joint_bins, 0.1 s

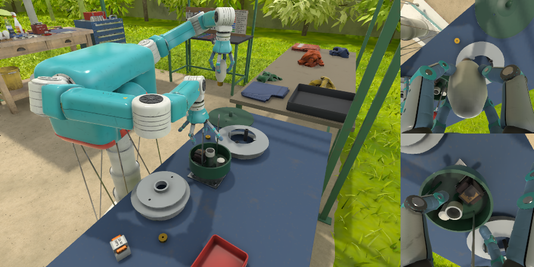R joints 89 21 -77 97 82 -88 16, 394 17 177, 11 -3 -99, 21 98 0, 66, tips 0 -43 123, 96 0 109, 0 36 122, -96 0 109. L joints 98 79 -70 110 -66 100 143, 401 299 373, 0 0 -100, 4 100 0, 45, tips 0 29 122, 29 0 122, 0 -29 122, -29 0 122. Torso joints 443. Base. Camera 629 -704 679, -26 80 -54, 95 31 1

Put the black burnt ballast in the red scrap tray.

126 127 126 128 125 130 129 123 128 130 128 128 128 128 128 128 128 128 128 128 128 128 128 128 128 128 128 60 128 128 128 128 128 128 128 128 128 128 128 128 128 128 128 128
